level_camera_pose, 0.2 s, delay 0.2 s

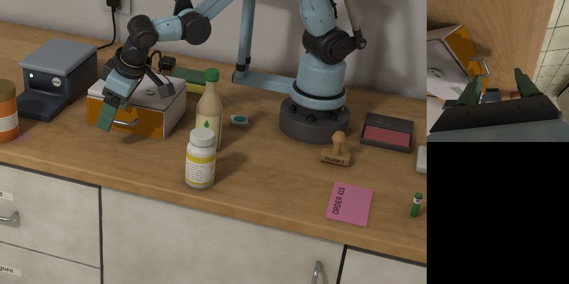R -160 681 1229, -29 93 22, -30 13 -95, 71. Camera 760, 3 51 86, 100 -7 0
R460670557471593522470513405071

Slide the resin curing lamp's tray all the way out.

R460678559471593522470513406071
